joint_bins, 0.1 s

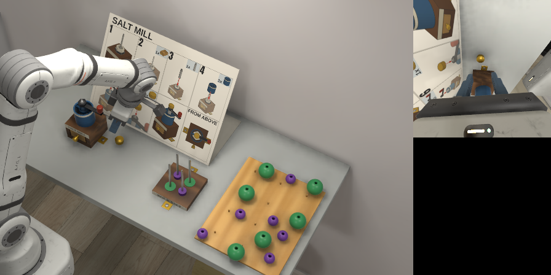R joints 10 17 115 21 59 -129, 486 -6 96, -10 32 -94, -96 -28 1, 42. Torso joints 385. Base. Camera -368 -847 1563, 51 33 -79, 56 -83 2

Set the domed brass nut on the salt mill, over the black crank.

128 132 131 130 122 124 98 128 128 128 128
